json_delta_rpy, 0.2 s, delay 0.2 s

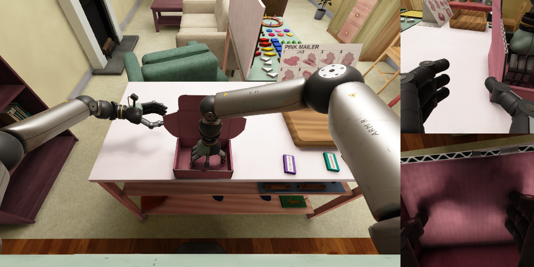R 505 -32 819, 0 1 -100, 4 100 1, 111, tips 0 -66 145, 23 63 146, 0 63 146, -23 63 146. L 650 165 939, 10 -96 -27, -100 -10 0, 49, tips 0 34 145, 23 -33 147, 0 -33 147, -23 -33 147. Base. Head 0 52. Camera 128 2 1486, 62 0 -79, 0 -100 0

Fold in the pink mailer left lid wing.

{"right": {"position": {"x": 0.3, "y": 0.4, "z": -0.2}, "grip": 0.87, "index": {"index_x": 0.0, "index_y": -0.2, "index_z": 1.1}, "ring": {"ring_x": 0.0, "ring_y": -0.4, "ring_z": 0.9}}, "left": {"position": {"x": -25.0, "y": -8.1, "z": 1.9}, "rotation": {"roll": 0.0, "pitch": 1.5, "yaw": -3.9}}}
